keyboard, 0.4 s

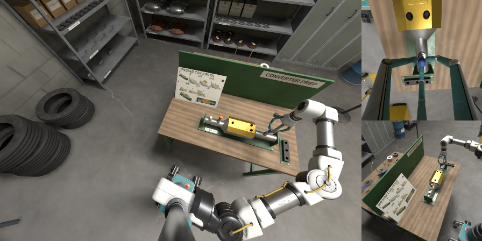R 648 810 333, 0 100 0, 79 0 61, 24, tips 0 -19 199, 16 9 199, -15 8 199. Base. Camera 990, -1 89 46, 100 1 0

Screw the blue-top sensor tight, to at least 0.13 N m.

> r1 q3 x18 thumb 0 3 0 index -5 -3 0 middle 3 -1 0
